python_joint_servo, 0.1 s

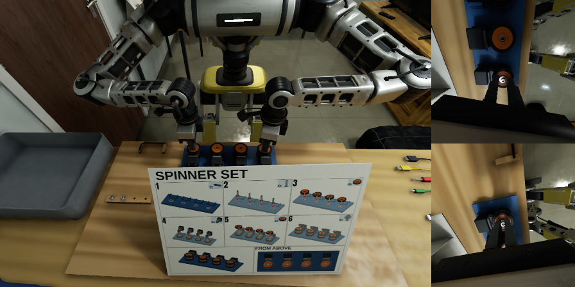R joints 53 45 -72 131 64 -98 168, 302 -142 82, 0 1 -100, -100 -2 0, 8. L joints 73 37 -94 127 -109 87 168, 301 98 80, 0 0 -100, -97 23 0, 19. Torso joints 412. Base. Camera 701 -24 593, -62 -6 -78, -5 100 -4
right.servo_j([0.921, 0.794, -1.260, 2.284, 1.120, -1.716, 2.937])
right.gripper.move(0.008)
left.servo_j([1.274, 0.644, -1.641, 2.218, -1.908, 1.522, 2.924])
left.gripper.move(0.019)
torso.move(0.412)
base.move(0.000, 0.000, 0.000)

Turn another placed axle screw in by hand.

right.servo_j([0.936, 0.797, -1.276, 2.284, 1.127, -1.706, 2.793])
right.gripper.move(0.019)
left.servo_j([1.285, 0.649, -1.654, 2.225, -1.912, 1.507, 2.781])
left.gripper.move(0.008)
